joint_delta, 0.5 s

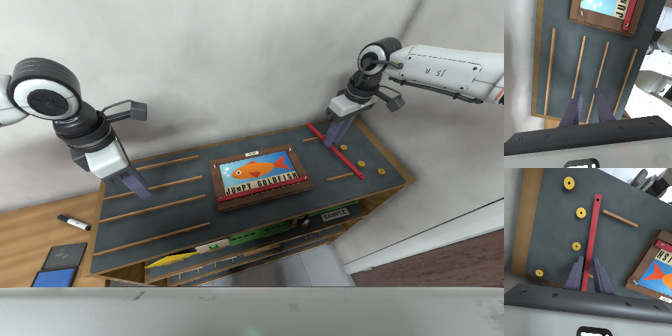R joints 93 38 -104 73 -85 76 5, 571 -258 44, 4 3 -100, -49 87 0, 23. L joints 94 65 -96 124 90 -87 6, 372 267 87, 0 0 -100, -80 -61 0, 30. Torso joints 320. Base. Head 0 54. Camera 143 0 487, 58 0 -81, 0 -100 0

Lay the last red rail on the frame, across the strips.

R489497498496495489499500 B500500500 E499500
